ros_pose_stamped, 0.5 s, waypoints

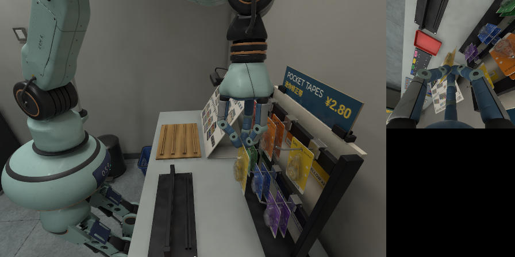R 510 -265 311, 0 -20 -98, 100 -2 0, 0, tips 0 -8 146, 6 4 145, -5 4 146. Base. Camera 400 -563 530, 3 85 -53, 100 -5 -2
pose: {position: {x: 0.5099, y: -0.2652, z: 0.3108}, orientation: {x: 0.709, y: 0.698, z: -0.071, w: 0.071}}
gripper: {position: 0.0000}
thumb: {thumb_x: 0.0000, thumb_y: -0.0080, thumb_z: 0.1463}
index: {index_x: 0.0060, index_y: 0.0042, index_z: 0.1452}
middle: {middle_x: -0.0050, middle_y: 0.0042, middle_z: 0.1459}
base: {forward: 0.0000, left: 0.0000, turn_left: 0.000}

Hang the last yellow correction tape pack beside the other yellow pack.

pose: {position: {x: 0.5318, y: -0.2667, z: 0.3108}, orientation: {x: 0.712, y: 0.694, z: -0.074, w: 0.075}}
gripper: {position: 0.0048}
thumb: {thumb_x: 0.0000, thumb_y: 0.0067, thumb_z: 0.1380}
index: {index_x: -0.0100, index_y: -0.0055, index_z: 0.1332}
middle: {middle_x: 0.0120, middle_y: -0.0068, middle_z: 0.1329}
base: {forward: 0.0000, left: -0.0002, turn_left: 0.000}
